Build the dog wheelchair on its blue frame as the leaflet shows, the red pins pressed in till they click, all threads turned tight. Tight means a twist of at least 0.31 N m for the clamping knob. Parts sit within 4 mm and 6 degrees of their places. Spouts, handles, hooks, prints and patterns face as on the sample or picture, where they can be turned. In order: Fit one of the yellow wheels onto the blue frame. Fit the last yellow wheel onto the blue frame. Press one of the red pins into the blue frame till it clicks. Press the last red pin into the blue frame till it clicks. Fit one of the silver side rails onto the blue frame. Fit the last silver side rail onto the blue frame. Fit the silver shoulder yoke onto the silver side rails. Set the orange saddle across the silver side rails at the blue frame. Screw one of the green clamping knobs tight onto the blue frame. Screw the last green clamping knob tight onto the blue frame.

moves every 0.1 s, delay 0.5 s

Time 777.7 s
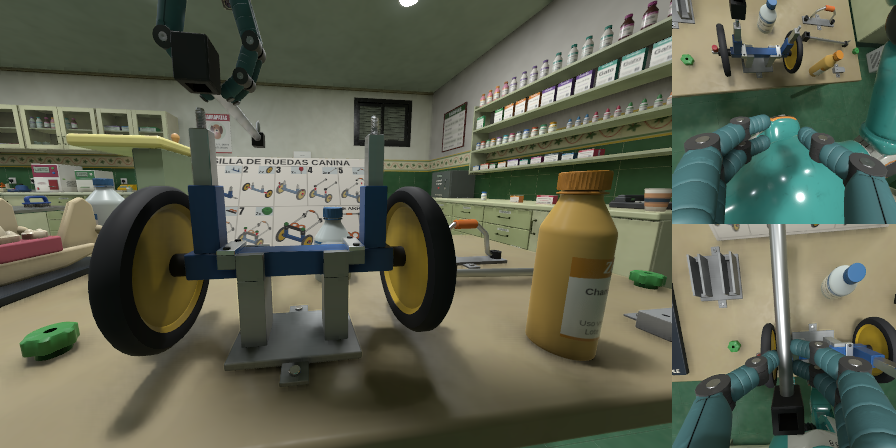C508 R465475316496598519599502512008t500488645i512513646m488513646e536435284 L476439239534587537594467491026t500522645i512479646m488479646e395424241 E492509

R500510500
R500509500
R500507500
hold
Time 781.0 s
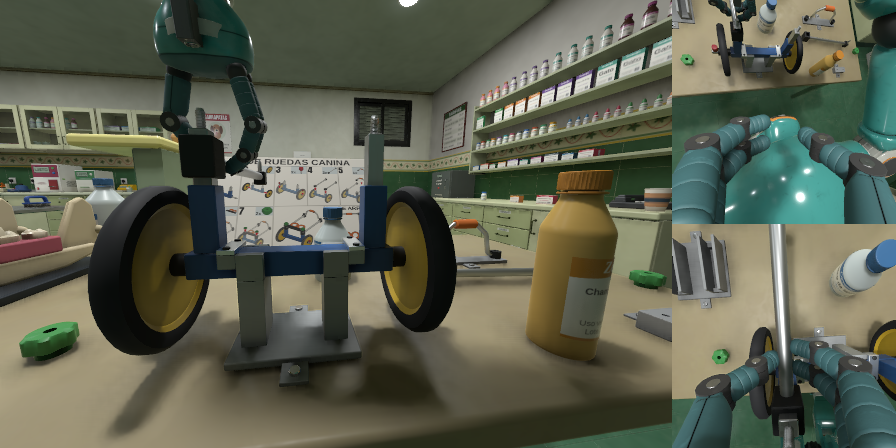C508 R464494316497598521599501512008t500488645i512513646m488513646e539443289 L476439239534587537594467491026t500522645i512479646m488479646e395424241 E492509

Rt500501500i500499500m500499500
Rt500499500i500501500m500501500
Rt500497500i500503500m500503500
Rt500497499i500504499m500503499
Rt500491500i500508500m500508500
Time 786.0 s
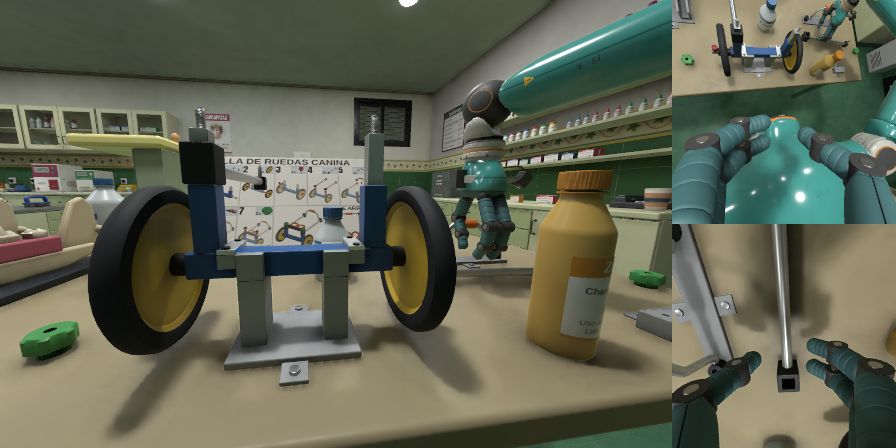C508 R559527346500600501504501400044t500469645i512530647m488530646e601459284 L476438239534587537594467491026t500522645i512479646m488479646e395424241 E492509

R501517498500500499500t500505500i500495500m500496500
R501518499t500505500i500495500m500496500
R500517500i500495500m500496500
R500513500t500504500i500495500m500496500
R500508500t500504500i500495500m500496500
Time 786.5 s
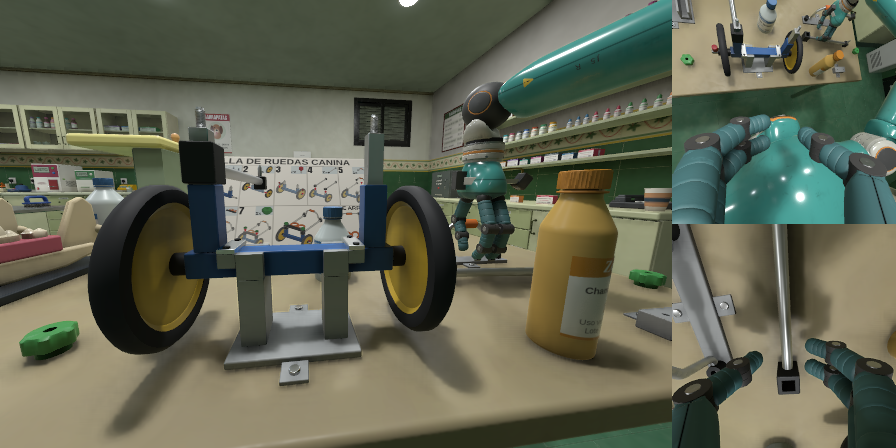C508 R559529346500600501504501400039t500471645i512528646m488527646e601459284 L476438240534587537594467491026t500522645i512479646m488479646e395424242 E492509

R500504500t500504500i500495500m500496500
Rt500504500i500495500m500496500
Rt500504500i500495500m500496500
Rt500504500i500495500m500496500
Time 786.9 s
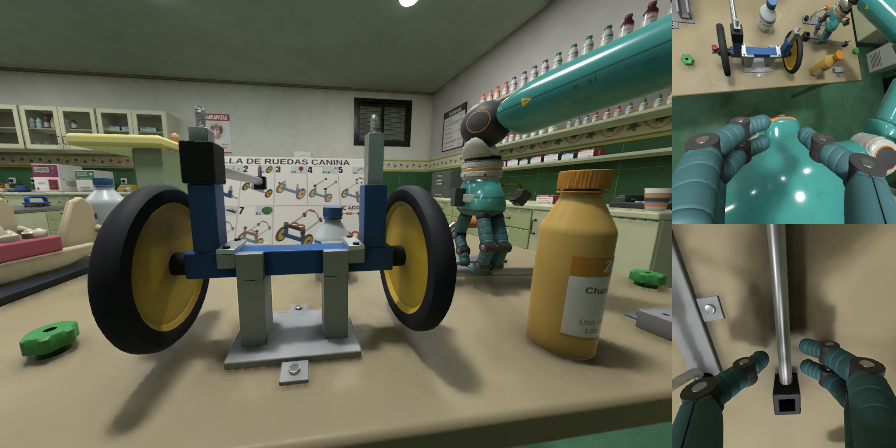C508 R560535346501600501504501400030t500476645i512523646m488524646e601462285 L476438239534587537594467491026t500522645i512479646m488479646e395424242 E492509

Rt500504500i500495500m500496500
Rt500502500i500498500m500496500
Rt500499500i500500499m500496500
Ri500500499m500496500
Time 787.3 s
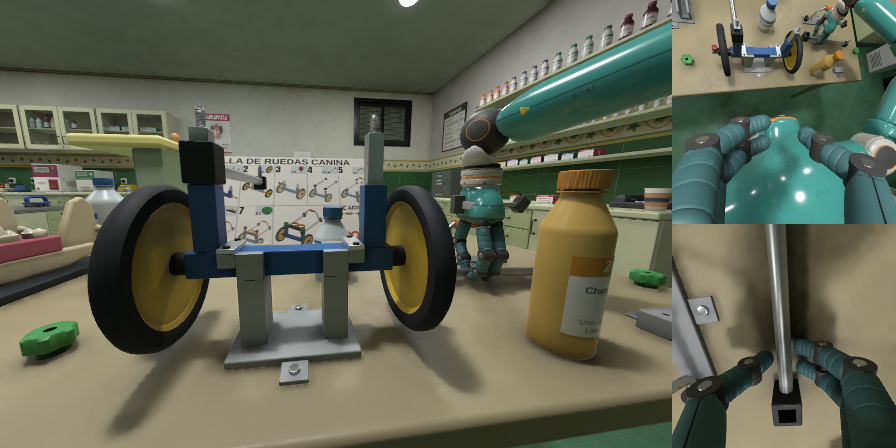C508 R560538346501600501504501400019t500482645i512517647m488519646e601463285 L476438239534587537594467491026t500522645i512479646m488479646e395424242 E492509

Rt500510496i500492497m500495498
Rt500520491i500485494m500489495
R500499500t500527486i500480491m500483491
R500495500t500525487m500483492
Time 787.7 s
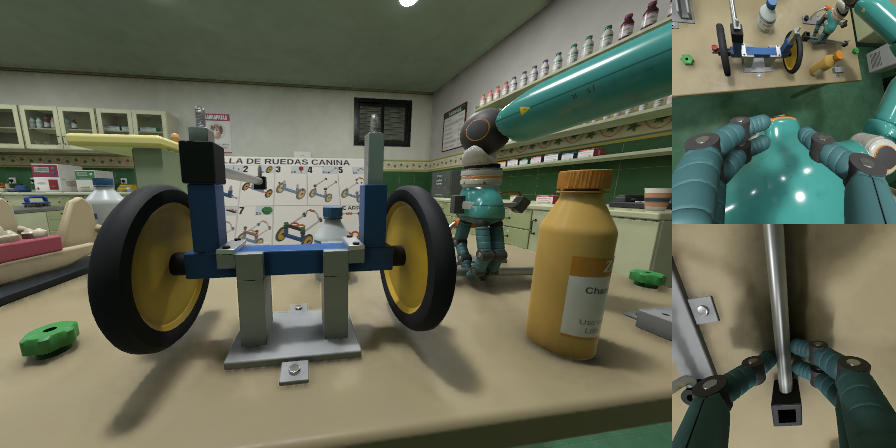C508 R560538346501600501504501400012t500484646i512513647m488514646e601463285 L476438239534587537594467491026t500522645i512479646m488479646e395424242 E492509

R499488500500499500500
R497478498500497500500t500523488i500480491
R493469496500493500500
R484461493500484500500
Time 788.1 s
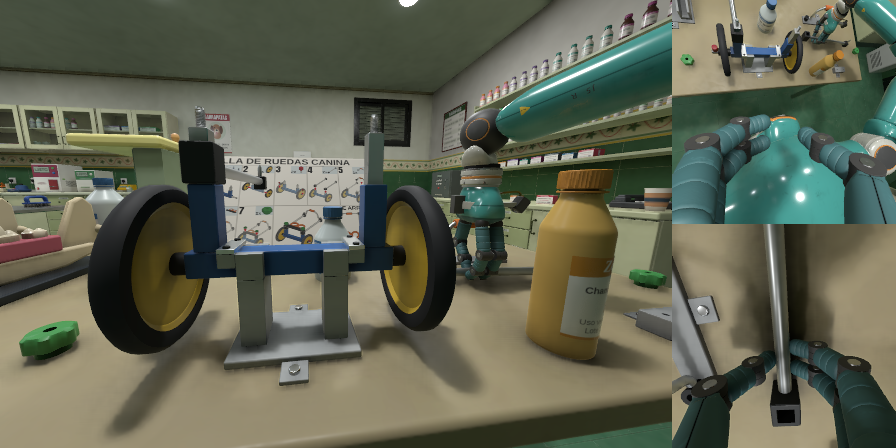C508 R560538346501600501504501400010t500485645i512512646m488513646e601463285 L476438239534587537594467491026t500522645i512479646m488479646e395424242 E492509

R475456488500474500500
R468453486499469500500
R466452485499467500500
R466452484500466500500e483478502
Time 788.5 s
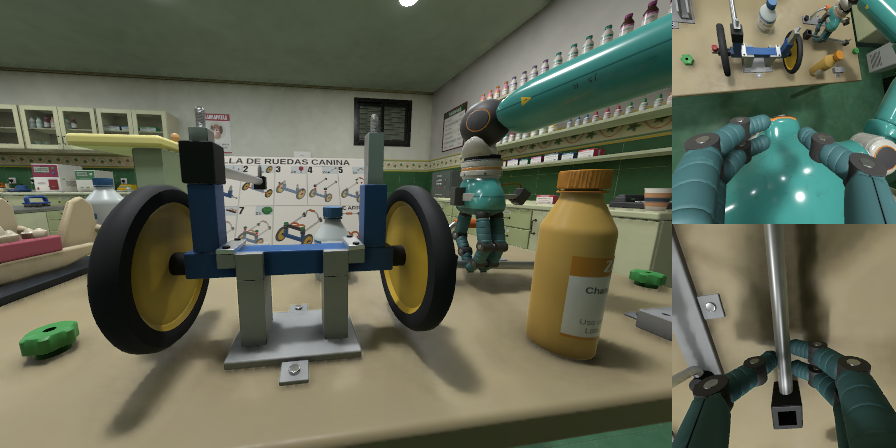C508 R559533346501600501506501400008t500487645i512512646m488512646e601461284 L476438239534587537594467491026t500522645i512479646m488479646e395424241 E492509

R466452484500466499500
R466452484500466499500
R465453484499466500500
R466453485499466500500
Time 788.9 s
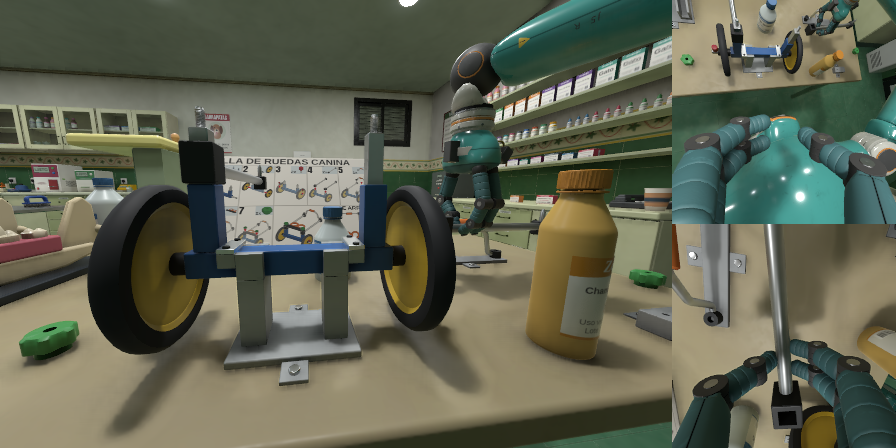C508 R549515341500600501539501408008t500487645i512512646m488512646e598454284 L476438239533587537594467491026t500522645i512479646m488479646e395424242 E492509

R465455484500466500500
R460466482500466500500
R456479480500468500500
R462491483500474500500
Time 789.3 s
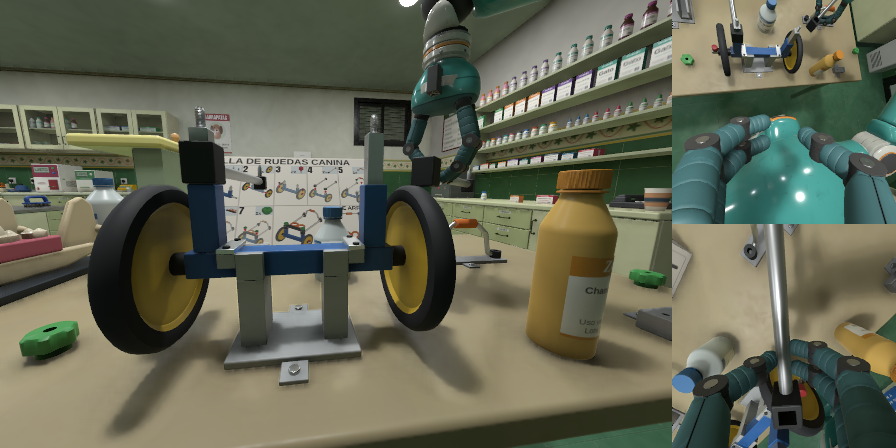C508 R535494334501600502579500438008t500487645i512512646m488512646e590445285 L476438239533587537594467491026t500522645i512479646m488479646e395424242 E492509

R472498488500482500500e483495500
R486501494500491500500e491497500
R496500498
hold
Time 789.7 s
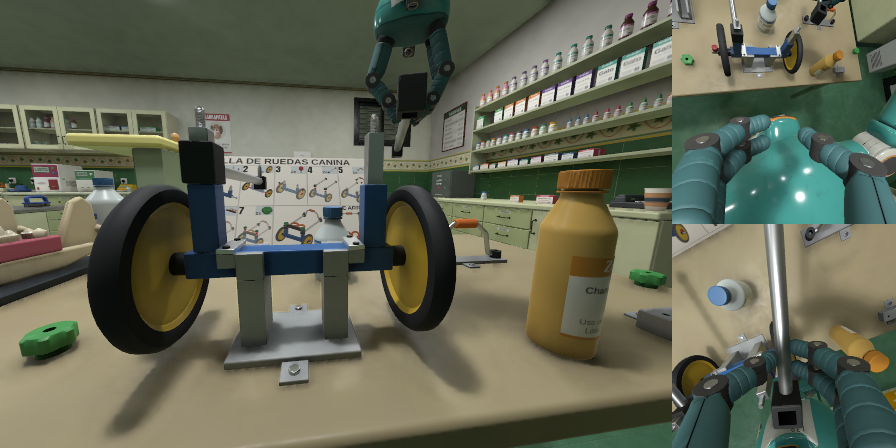C508 R519476327501600501599500484008t500487645i512512646m488512646e578438286 L476438239533587537594467491026t500522645i512479646m488479646e395424242 E492509

hold
R500501500501501501500
R499502500503502501500
R499505500503502501500
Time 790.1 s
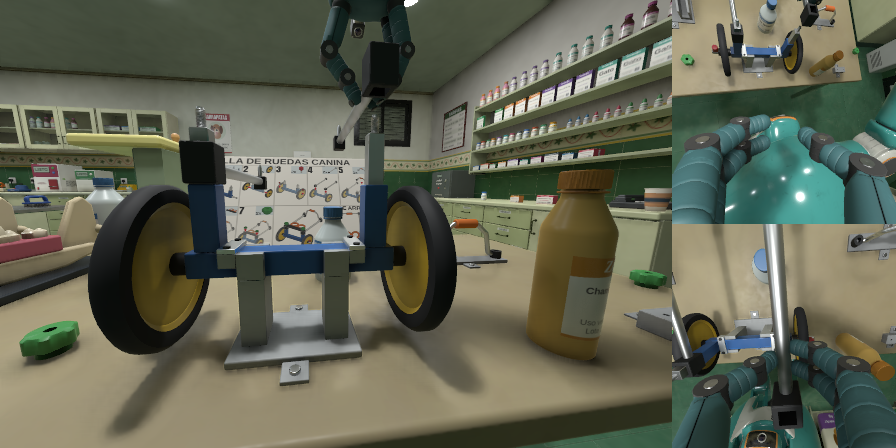C508 R506473321501600501599499513008t500487645i512512646m488512646e570436287 L476438239534587537594467491026t500522645i512479646m488479646e395424242 E492509

R500507500502501500500
R500508500501501500500
R500506500
R500505500
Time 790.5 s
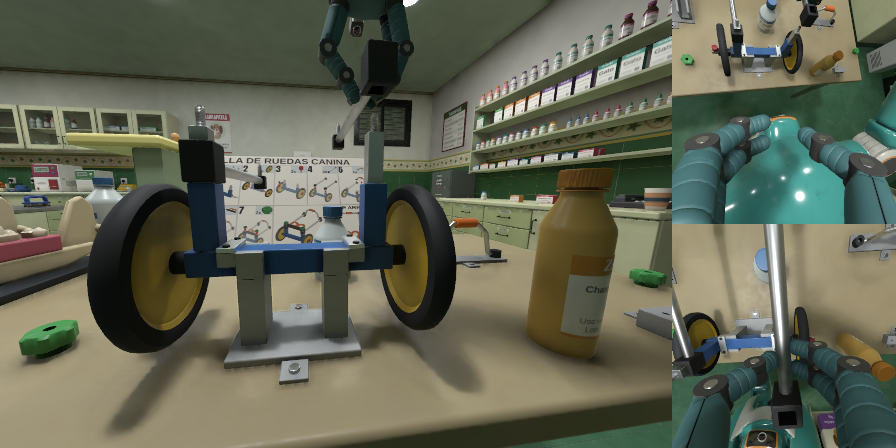C508 R506473321500600502599500512008t500487645i512512646m488512646e570436287 L476438239534587537594467491026t500522645i512479646m488479646e395424242 E492509

R500505500
R500508500
R500510500
R500509500
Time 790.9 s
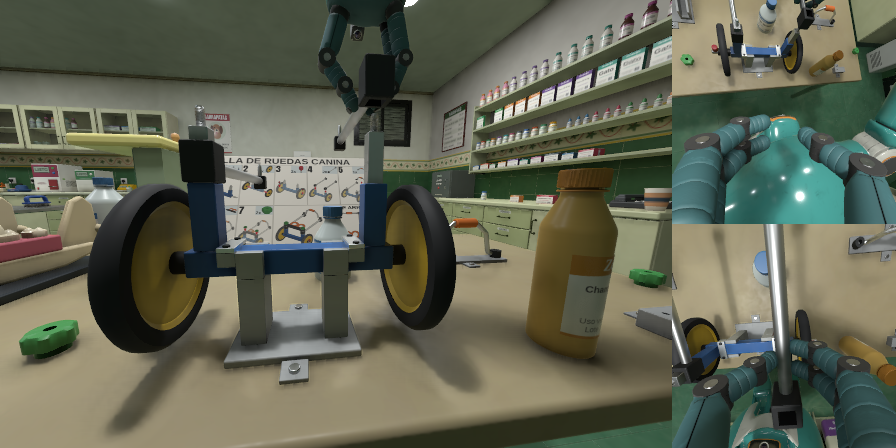C508 R506476321500600505599500510008t500487645i512512646m488512646e572437287 L476438239534587537594467491026t500522645i512479646m488479646e395424242 E492509

R500507500
hold
hold
R500500500
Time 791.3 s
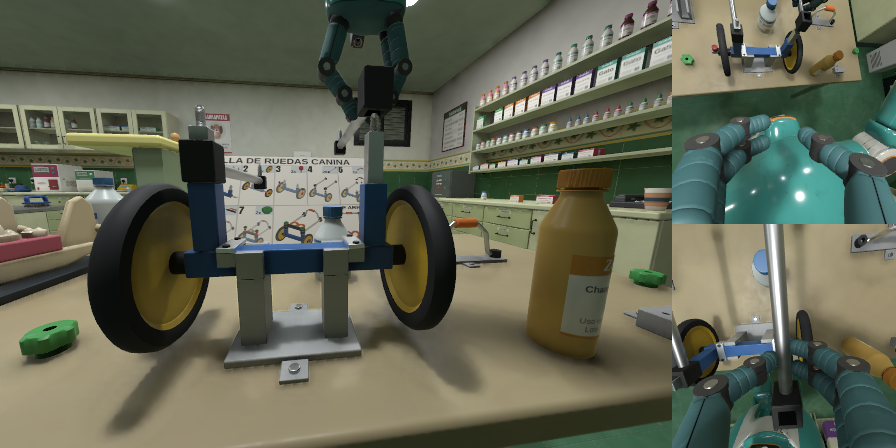C508 R506479321499600505599500510008t500487645i512512646m488512646e572438288 L476438239534587537594467491026t500522645i512479646m488479646e395424242 E492509

hold
hold
R500501501t500522489i500479490
R500502501501500499500
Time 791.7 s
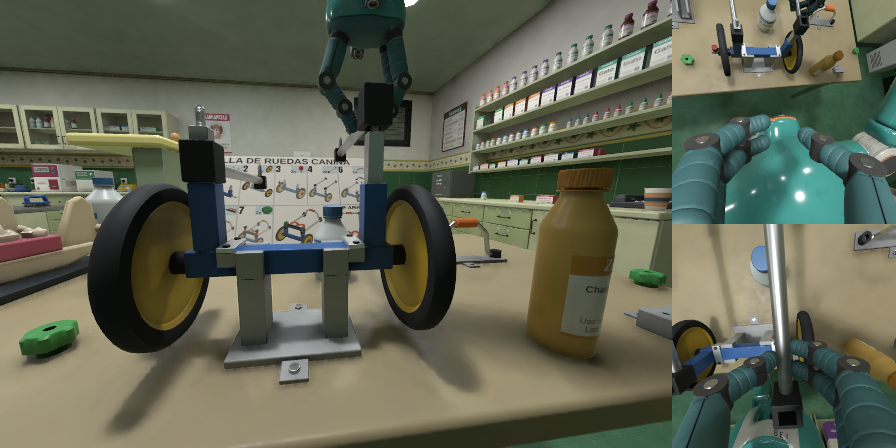C508 R506482321499600505599500510008t500487645i512512646m488512646e573439288 L476438239534587537594467491026t500522645i512479646m488479646e395424242 E492509

hold
R500502500
R500502500
R500503500
R500503500
R500503500
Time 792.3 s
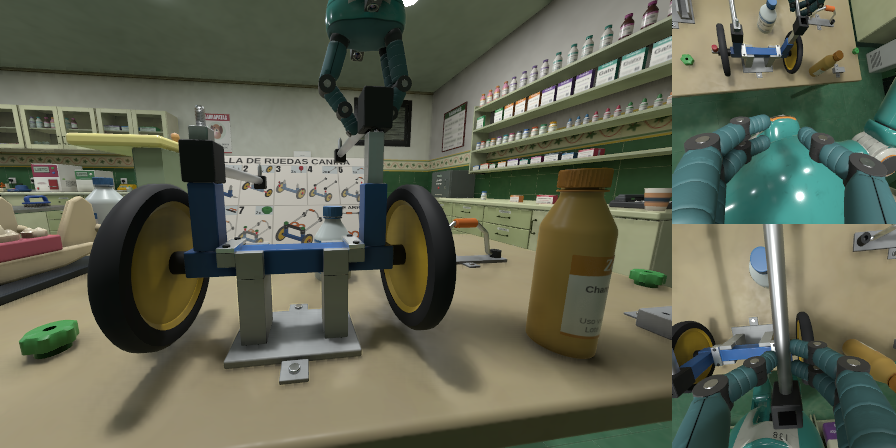C508 R506482322500600506599499510008t500486645i512512646m488512646e573439288 L476438239534587537594467491026t500522645i512479646m488479646e395424242 E492509

hold
hold
hold
R500501500
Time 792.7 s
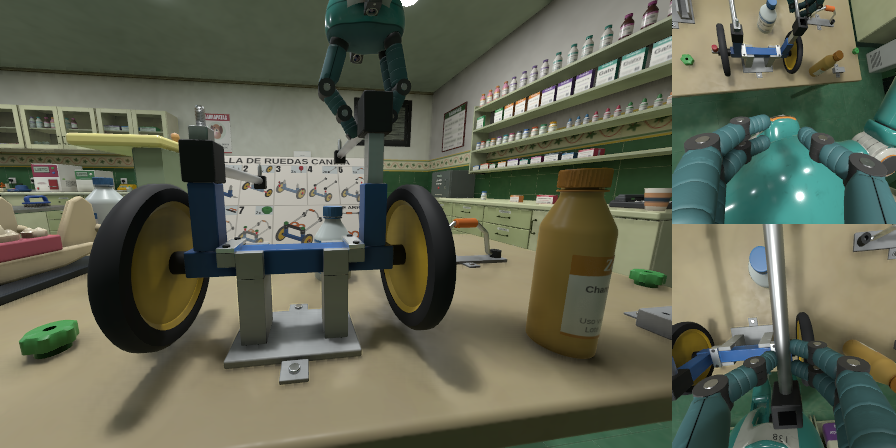C508 R506483322500600506599499510008t500486645i512512646m488512646e573440288 L476438239534587537594467491026t500522645i512479646m488479646e395424242 E492509

R500504500
R500508500
R500511500
R500514500
R500516500
R500516500
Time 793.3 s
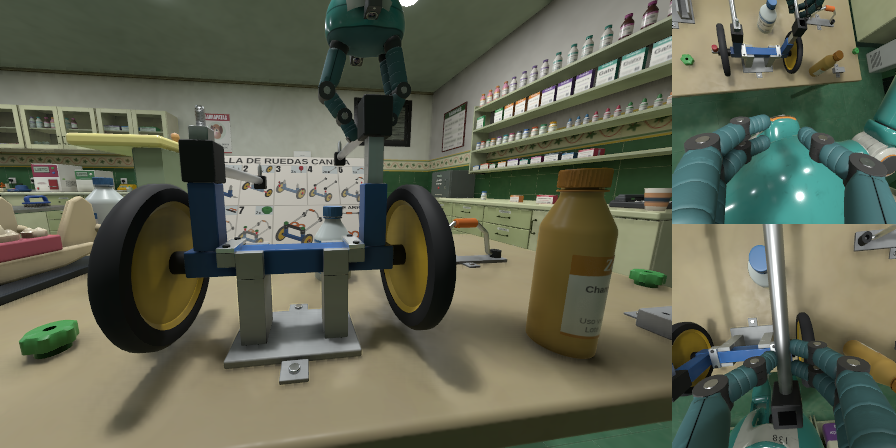C508 R506484322500600506599499510008t500486645i512512646m488512646e573440289 L476438239534587537594467491026t500522645i512479646m488479646e395424242 E492509

R500514499
R500511499
R500507500
hold
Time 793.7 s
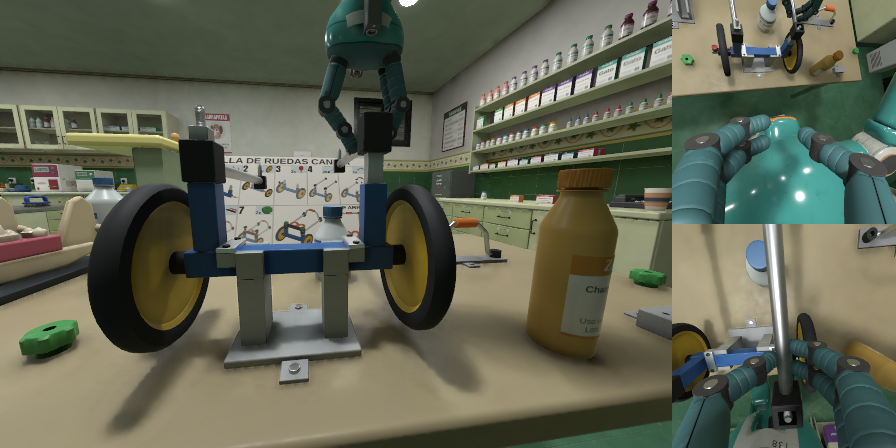C508 R506489322500600506599499510008t500486645i512512646m488512646e574442289 L476438239534587537594467491026t500522645i512479646m488479646e395424242 E492509

hold
hold
Rt500517493i500484493m500487495
Rt500506498i500494498m500495499
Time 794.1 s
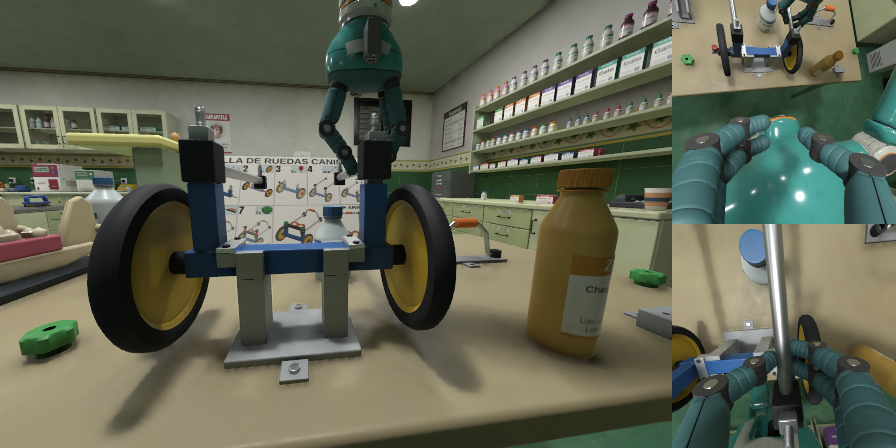C508 R506495322500600506599499510008t500486645i512512646m488512646e575445290 L476438239534587537594467491026t500522645i512479646m488479646e395424242 E492509

Rt500499500i500501500m500501500
Rt500498500i500502500m500502500
Rt500497500i500503500m500503500
Rt500497500i500504500m500504500
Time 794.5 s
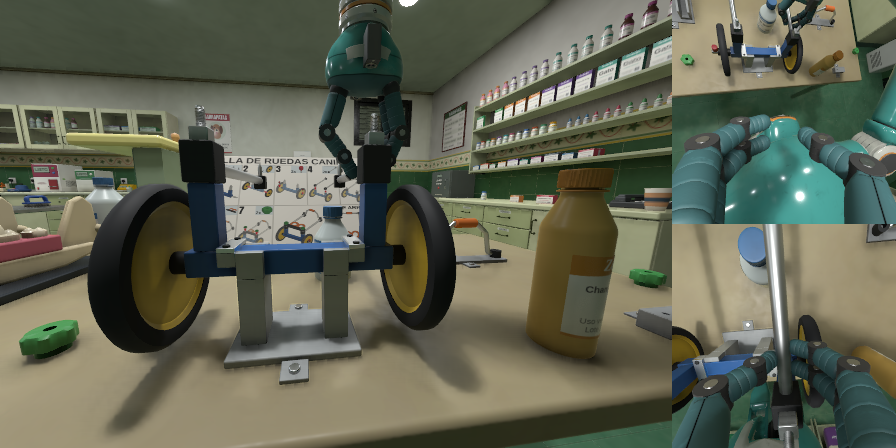C508 R506496322500600506599499510008t500486645i512512646m488512646e575445290 L476438239534587537594467491026t500522645i512479646m488479646e395424242 E492509

Rt500487500i500513500m500512500
Rt500483500i500518500m500517500
Rt500486500m500515500
hold
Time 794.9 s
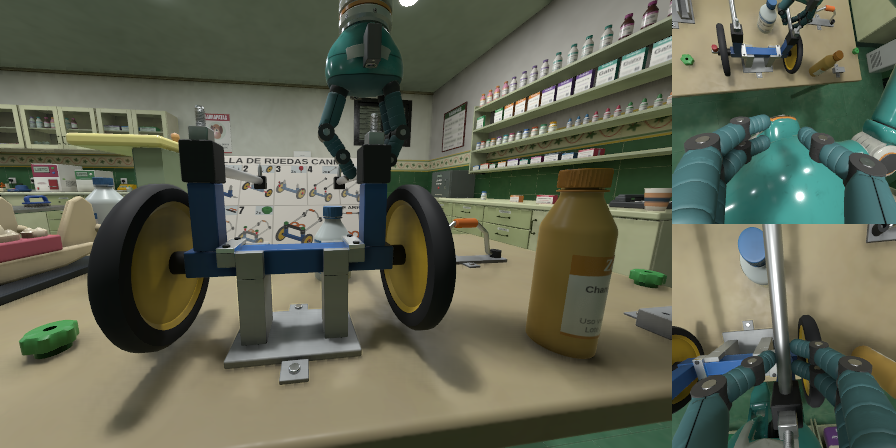C508 R506496322500600506599499510013t500484645i512514646m488514646e575445290 L476438239534587537594467491026t500522645i512479646m488479646e395424242 E492509

hold
hold
hold
hold
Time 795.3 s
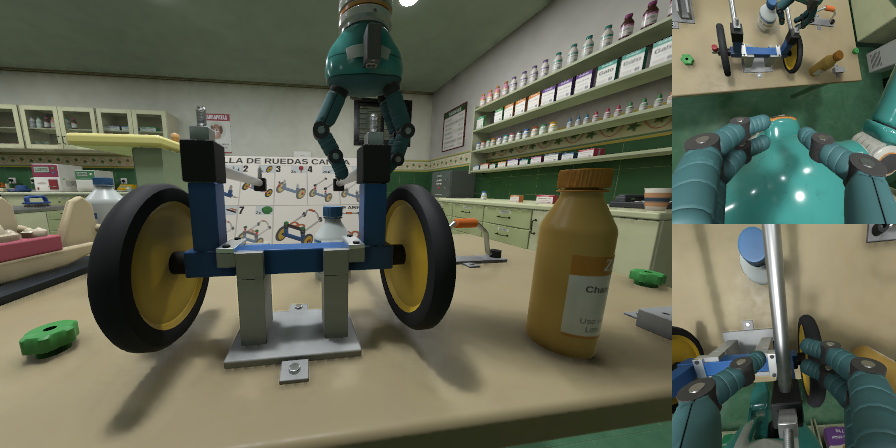C508 R506496322500600506599499510039t500470646i512527647m488527646e575445290 L476438239534587537594467491026t500522645i512479646m488479646e395424242 E492509

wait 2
R500499500
R500496500
R500492499
R500484499
R500477499
R502474500500498500500
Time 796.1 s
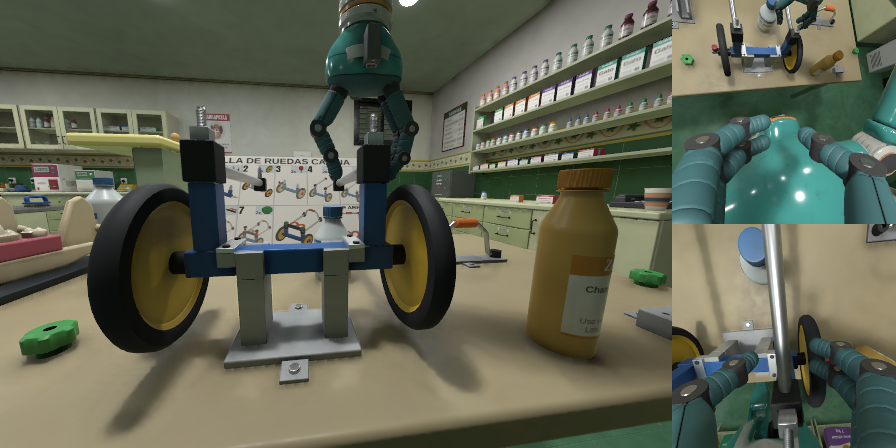C508 R506496322500600506599499510050t500466646i512533646m488533646e575445290 L476438239534587537594467491026t500522645i512479646m488479646e395424242 E492509

R506477502502495500500
R517489510506489499500e514494493
R528502517510481499500e528501492
R537514523513475498500e538510492
